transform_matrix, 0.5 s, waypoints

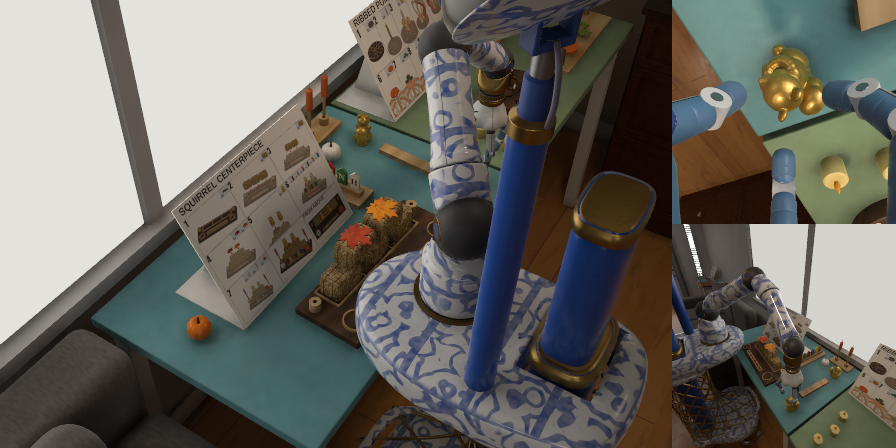R 238 -502 110, 0 0 -100, 60 -80 0, 56, tips 0 -35 147, 31 18 147, -31 18 147. Base. Camera -296 935 1320, 40 -60 -70, -84 -55 -1
matrix: 0.803 0.596 -0.003 0.238 0.596 -0.803 -0.003 -0.502 -0.005 0.001 -1.000 0.110; gripper: 0.056; thumb: 0.000 -0.035 0.147; index: 0.031 0.018 0.147; middle: -0.031 0.018 0.147
base: 0.000 0.000 0.000

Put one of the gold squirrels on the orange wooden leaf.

matrix: 0.804 0.595 0.009 0.237 0.595 -0.804 -0.004 -0.502 0.005 0.009 -1.000 0.043; gripper: 0.055; thumb: 0.000 -0.036 0.147
